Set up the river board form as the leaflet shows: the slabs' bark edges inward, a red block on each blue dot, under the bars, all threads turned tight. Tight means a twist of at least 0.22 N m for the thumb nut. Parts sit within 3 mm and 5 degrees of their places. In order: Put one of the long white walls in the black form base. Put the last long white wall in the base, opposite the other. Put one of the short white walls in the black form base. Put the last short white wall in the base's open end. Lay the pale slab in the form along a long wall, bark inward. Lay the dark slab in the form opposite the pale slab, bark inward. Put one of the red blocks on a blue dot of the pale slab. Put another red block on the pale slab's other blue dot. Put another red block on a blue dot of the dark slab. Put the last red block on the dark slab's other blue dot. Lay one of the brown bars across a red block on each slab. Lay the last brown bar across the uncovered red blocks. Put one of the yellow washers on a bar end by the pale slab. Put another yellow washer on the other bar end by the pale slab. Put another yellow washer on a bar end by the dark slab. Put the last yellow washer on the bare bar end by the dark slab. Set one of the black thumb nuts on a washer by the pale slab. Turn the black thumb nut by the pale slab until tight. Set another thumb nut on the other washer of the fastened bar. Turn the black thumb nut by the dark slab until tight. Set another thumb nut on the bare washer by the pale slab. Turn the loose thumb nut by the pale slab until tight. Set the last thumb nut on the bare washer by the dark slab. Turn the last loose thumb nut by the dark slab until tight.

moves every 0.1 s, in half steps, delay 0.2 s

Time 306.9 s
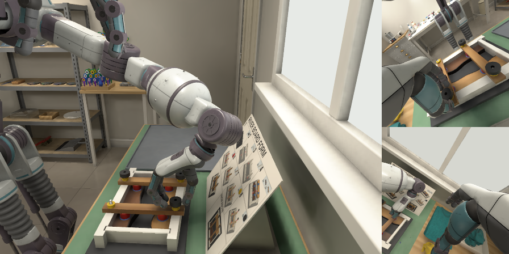C521 R457506355500600500600500495119t521486652i530630654m506630655e333484303 L489612405500600500600500495042t521475653i533412654m509412654e443527474

L502500500500428500500t500498500e547524622
L504498504500402500500
L504496504498394502500e540532669
L502496504496396502500
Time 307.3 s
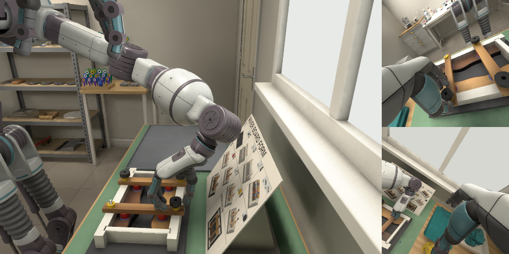C521 R457507355500600501600500495119t521486652i530630654m506630655e333484303 L490613405501600502589499546041t521473653i533411654m509411654e450531494

L500496502496400500500
L498498498496408500500e511500623
L498498498496420502500
L500496500496428502500e511474575
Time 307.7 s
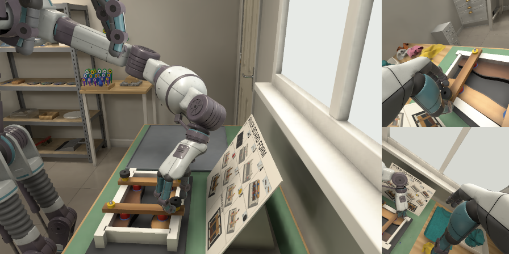C521 R456506355500600501600500495119t521486652i530630654m506630655e333484303 L490612406500600502538498593041t521473653i533411654m509411654e454534522

L498502502496434500500
L500498502496440498500e503486548
L500500500498444500500e495504536
L498500500498444500500
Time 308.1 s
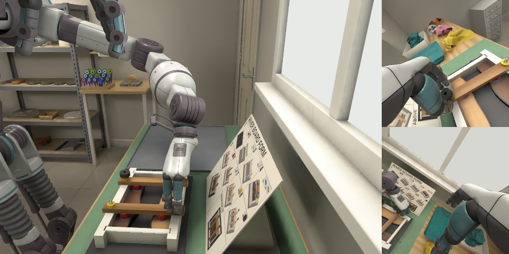C521 R457506355500600500600500495119t521486652i530630654m506630655e333484303 L490612406499600501492499600041t521473653i533411654m509411654e456529534

L498500500498442498500
L500498498500440498500
L500500498500440500500
L500500500500438498500
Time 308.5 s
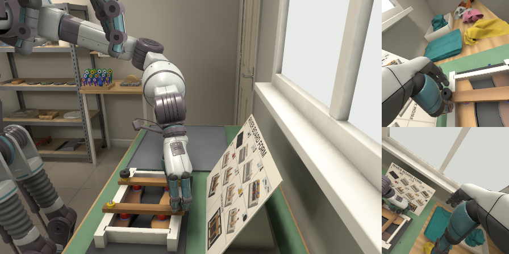C521 R457506355500600500600500495119t521486652i530630654m506630655e333484303 L490612406498600500451499587041t521473653i533411654m509411654e455531538

L500500500500426498500
L498500498500414498500
L498502498502404498500e478550438
L500500500504396498500
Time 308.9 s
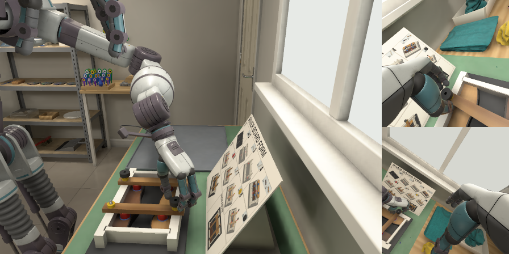C521 R457506355499600500600501495119t521486652i530630654m506630655e333484303 L490612406498600499417499555041t521473653i533411654m509411654e451542535

L500500498504394498500e475540398
L496504498504396498500
L498500498506428496500
L496500500506470498500
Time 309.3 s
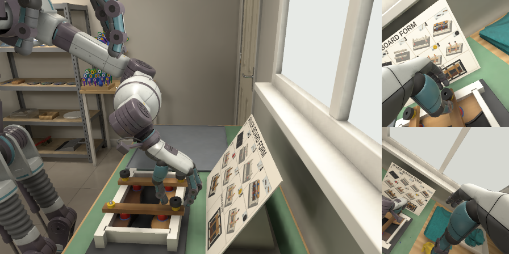C521 R457507355499600500600501495119t521486652i530630654m506630655e333484303 L490612405498600498403498476041t521473653i533411654m509411654e446551517

L500498502504494498500
hold
L500500500
hold
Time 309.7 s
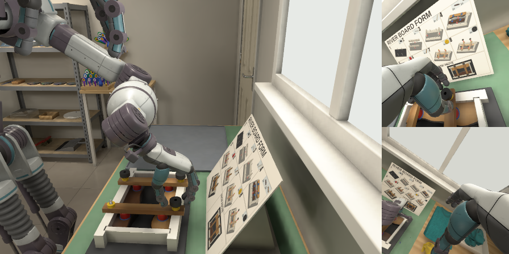C521 R457506355500600500600500495119t521486652i530630654m506630655e333484303 L490612406499600500405499470041t521473653i533411654m509411654e444552512

L500502496
hold
L500502498
hold
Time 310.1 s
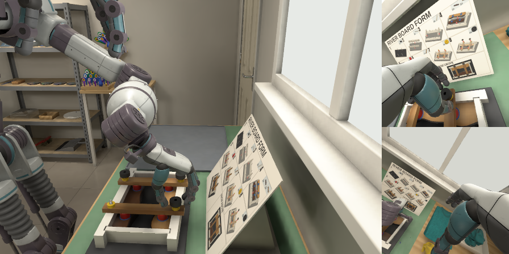C521 R457507355500600500600500495119t521486652i530630654m506630655e333484303 L490612405500600500405500470041t521473653i533411654m509411654e444552511

hold
hold
L500500502
L500498502t500499500i500501500m500502500
Lt500496500i500504500m500505500
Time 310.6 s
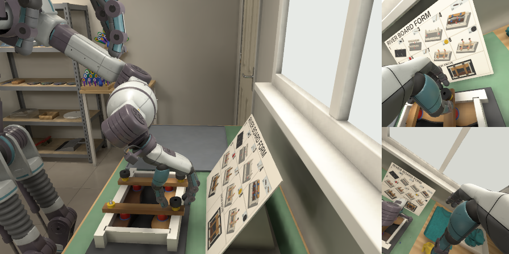C521 R457506355500600500600500495119t521486652i530630654m506630655e333484303 L490613405500600500405500470041t521473653i533411654m509411654e444553511

hold
Lt500496500i500504500m500505500
Lt500497500i500504500m500505500
Lt500497500i500504500m500505500
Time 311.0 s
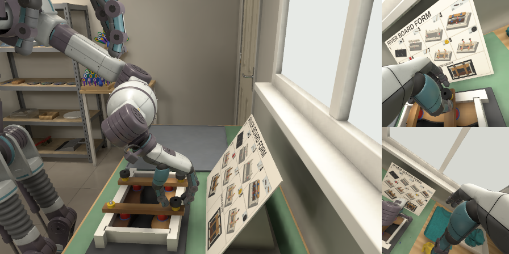C521 R457506355500600500600500495119t521486652i530630654m506630655e333484303 L490612406500600500405500470033t521469653i533415654m509416654e444552511

Lt500497500i500504500m500505500
Lt500501500i500504500m501500500
Li500504500
Lt500495499i500501499m500504498
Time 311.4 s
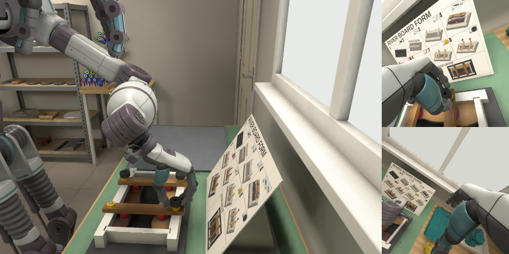C521 R457506355500600500600500495119t521486652i530630654m506630655e333484303 L490612406500600500405500470028t521468653i533420655m509420655e444552511

Lt501485497i499505498m499508497
Lt502481495i499508497m499510496
L500498500500506500500i499508498
L500498500500542500500e519480545
L502498500498582500500t501484496
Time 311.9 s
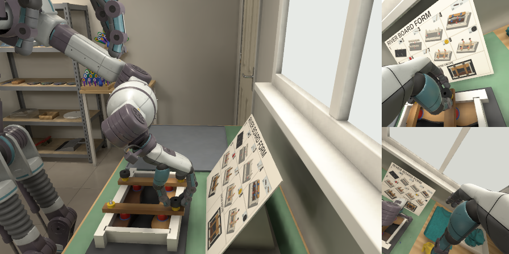C521 R457507355500600500600500495119t521486652i530630654m506630655e333484303 L490612406499600500404500471023t522465653i534421654m509421654e444552512

L502498500498602500500t500483496i499508498m500510497e529458600
L502498498498604500500t498480494i499509497m500510496
L500498498496602502500t496477493i499510497m500510496e524450580
L500498500496596502500t494476493i498510497m500511496
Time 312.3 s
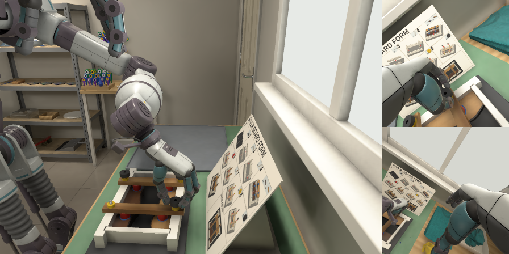C521 R457506356500600500600500495119t521486652i530630654m506630655e333484303 L490612406500600502407500536022t528465653i534422654m508423654e450544529

L502498500496566502500t493477492m500510496
L504498500496530502500t491477492
hold
L502498500t487477492
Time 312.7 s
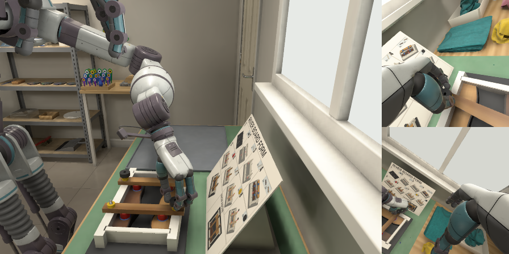C521 R457506355500600500600500495119t521486652i530630654m506630655e333484303 L489613405500600501433500574021t530464653i533422654m508424654e453537537

Lt490481494i499509497m500508497
Lt495492498i500504499m500503499
Lt501500500i500499500m501500500
Lt500501500m500499500
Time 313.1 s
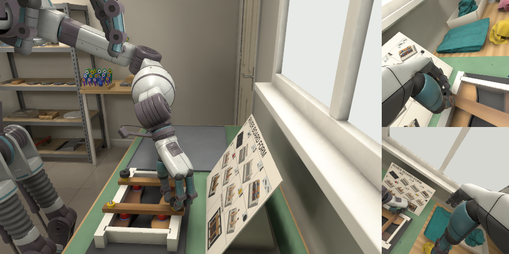C521 R457506355500600500600500495119t521486652i530630654m506630655e333484303 L489612405500600500433500574021t530464653i533422654m508424654e453538537

Li500499500m500499500
Lt498500500i500499500m500499500
Lt498501500i500498500m500498500
Lt496505500i500495500m500492500
Lt492506500i500495500m501491500
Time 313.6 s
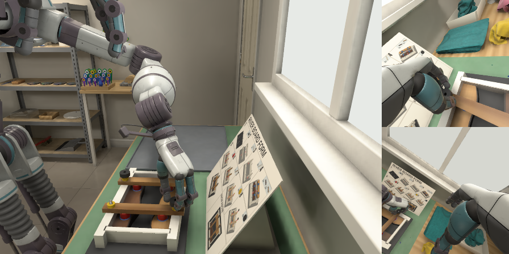C521 R457506355500600500600500495119t521486652i530630654m506630655e333484303 L490612405500600500434500575027t532467653i533419654m508421654e453537538

Lt490505499i500496500m501494500
L500500500t494501500
Lt497499500
hold
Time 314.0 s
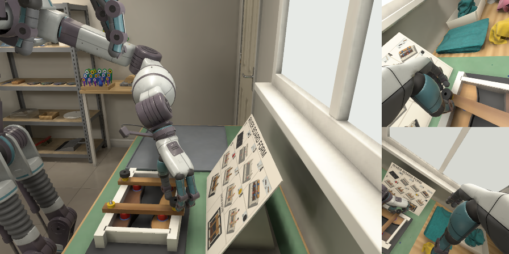C521 R457507355500600500600500495119t521486652i530630654m506630655e333484303 L490612406500600500434500575038t522472653i533414654m509413654e453537538

hold
Lt500499500
hold
L498500502i500499500
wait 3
L500480500e506482500
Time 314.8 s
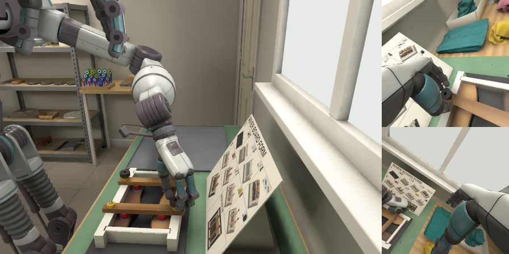C521 R457506355500600500600500495119t521486652i530630654m506630655e333484303 L489612406500600500434500575037t522471653i533413654m509413654e453537538

L502460504
L514454527500506500500t500498500
L522468556500512500500t500493499i500502500m500502500
L532478583500516500500t499500500i500499500m500499500
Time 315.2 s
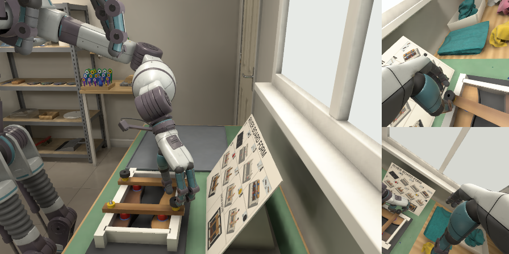C521 R456507355500600501600500495119t521486652i530630654m506630655e333484303 L491605409500600500436500577036t522470653i533413654m509413654e454533540

L533486599500520502500t500502500i500501500m500500501e498462586
L530494606500520502500e493462592
L528496606500520500500i500501500e488466589
L524502606500520500500e482474585
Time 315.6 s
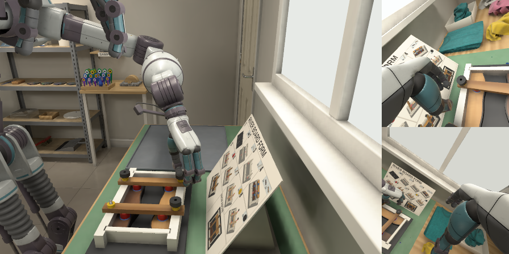C521 R457507355500600500600500495119t521486652i530630654m506630655e333484303 L497603427500600500446500584036t521470653i533414654m509413655e454526558

L524508606500520502500e478478579
L522516608500520502500e475484572
L525518606500518502500e473490568
L527518606500518502500e472496562
